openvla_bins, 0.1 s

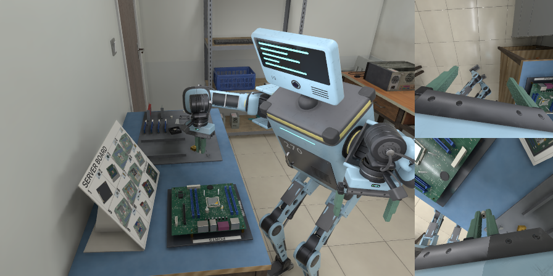R -27 49 1201, 2 88 48, -89 -20 41, 11. L 395 192 738, 2 88 48, -98 -7 16, 110. Base. Camera 751, -1 -88 -48

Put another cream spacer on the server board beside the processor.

130 137 112 128 120 124 0 128 128 128 128 128 128 255 128 128 128
